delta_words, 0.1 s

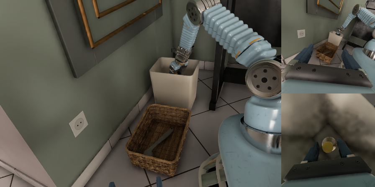R 132 635 1065, -22 91 36, 85 0 53, 60. L -64 412 232, 0 13 99, 100 -6 1, 94. Camera 837, -7 57 82, 99 13 0

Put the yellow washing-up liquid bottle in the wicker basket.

R right 0 tipaway 0 close 40 L right 0 tipaway 0
